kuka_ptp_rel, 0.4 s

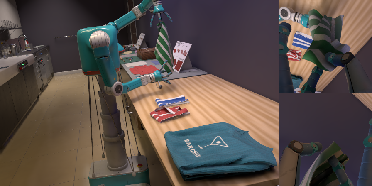R joints 5 -7 -43 83 -104 -34 21, 478 19 947, 97 19 13, -22 96 20, 17, tips 0 -17 121, 92 0 112, 0 14 120, -95 0 110. L joints 107 41 -61 82 107 -103 -35, 456 81 1299, 10 -11 -99, 25 97 -8, 0, tips 0 8 122, 76 0 121, 0 -3 120, -75 0 122. Torso joints 530. Base. Camera 151 -1790 1357, 5 96 -29, 99 -8 -11

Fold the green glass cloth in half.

R: PTP_REL {A1 0.10, A2 -0.25, A3 -0.06, A4 -0.21, A5 -0.02, A6 -0.11, A7 -0.10}
R: GRIP(13.1)
R: SET_thumb({thumb_x 0.0, thumb_y 4.3, thumb_z -2.2})
R: SET_middle({middle_x 0.0, middle_y -7.0, middle_z -3.3})
